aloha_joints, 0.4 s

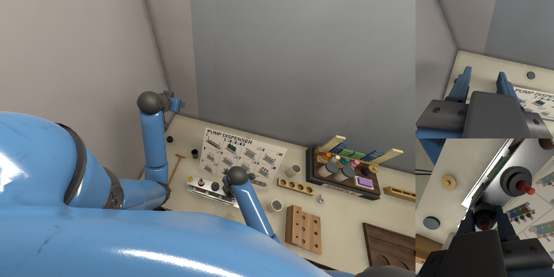R joints -39 -8 109 0 -101 -99, 316 -24 943, 0 0 -100, 67 75 0, 41. L joints 16 9 133 10 -98 -9, 542 312 1223, 71 3 -70, 4 -100 0, 51. Torso joints 842. Base. Head 18 58. Camera 95 21 1753, 50 16 -85, 31 -95 0
[0.288, 0.155, 2.323, 0.176, -1.703, -0.159, 0.54, -0.681, -0.143, 1.907, 0.001, -1.766, -1.730, 0.44, 0.842, 0.000, 0.000, 0.000, 0.310, 1.017]

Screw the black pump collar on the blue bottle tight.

[0.288, 0.155, 2.323, 0.176, -1.703, -0.159, 0.54, -0.679, -0.143, 1.906, 0.004, -1.763, -0.809, 0.35, 0.842, 0.000, 0.000, 0.000, 0.308, 1.017]
